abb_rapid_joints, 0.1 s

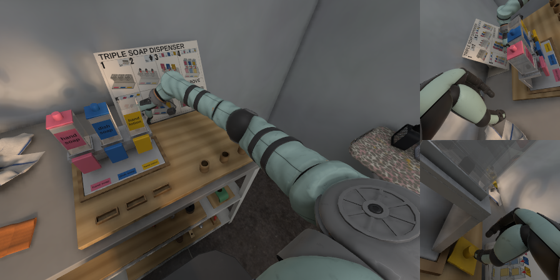R joints 72 29 -41 45 119 -71 -39, 662 -84 920, 8 22 -97, 33 91 24, 16, tips 13 19 105, 13 60 106, 5 36 62. L joints 102 75 -78 78 144 -78 -7, 579 262 1147, 1 1 -100, -59 81 0, 17, tips 13 -19 104, 13 -59 106, 6 -37 62. Torso joints 244. Base. Head -31 41. Camera 131 -42 1368, 55 -39 -74, -51 -86 7
T_ROB_R: MoveAbsJ [71.5,29.1,-41.0,44.9,118.9,-71.2,-39.5], vmax, fine, tool0;
T_ROB_R: g_MoveTo 16.4;
T_ROB_R: Set_thumb [13.0,19.0,104.5];
T_ROB_R: Set_index [12.8,59.6,105.7];
T_ROB_R: Set_middle [5.0,36.3,62.0];
T_ROB_L: MoveAbsJ [102.4,74.7,-77.9,78.4,144.3,-78.4,-7.2], vmax, fine, tool0;
T_ROB_L: g_MoveTo 16.5;
T_ROB_L: Set_thumb [12.9,-18.9,104.2];
T_ROB_L: Set_index [13.0,-59.3,105.5];
T_ROB_L: Set_middle [5.6,-36.7,62.0];
Set_torso [243.6];
Set_base [0.0,0.0,0.0];
Set_head [-31.0,41.5];

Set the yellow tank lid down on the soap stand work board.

T_ROB_R: MoveAbsJ [69.9,28.2,-40.6,44.5,118.0,-69.3,-41.4], vmax, fine, tool0;
T_ROB_R: g_MoveTo 16.8;
T_ROB_R: Set_thumb [13.1,18.8,104.6];
T_ROB_R: Set_index [12.7,59.7,105.6];
T_ROB_R: Set_middle [5.0,36.5,62.1];
T_ROB_L: g_MoveTo 16.4;
T_ROB_L: Set_thumb [12.7,-19.0,104.2];
T_ROB_L: Set_middle [5.6,-36.2,61.5];
